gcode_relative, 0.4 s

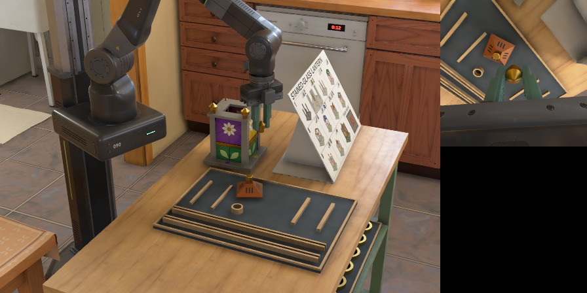R 557 161 207, 1 0 -100, 24 97 0, 24. Base. Camera 1669 -991 958, -66 59 -46, 67 74 -1

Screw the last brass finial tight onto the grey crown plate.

G91 G1 X-98.0 Y40.3 Z33.4 A0.3 B0.3 C20.7 S0.0
